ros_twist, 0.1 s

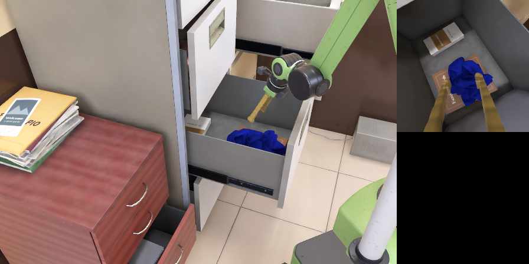R 640 141 211, 33 18 -93, 47 -89 0, 62. Camera -339 740 1112, 71 -26 -66, -37 -93 -3

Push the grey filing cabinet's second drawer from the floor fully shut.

twist: {linear: {x: -0.031, y: -0.039, z: 0.124}, angular: {x: -0.01, y: -0.05, z: 0.04}}
gripper: {position: 0.062}
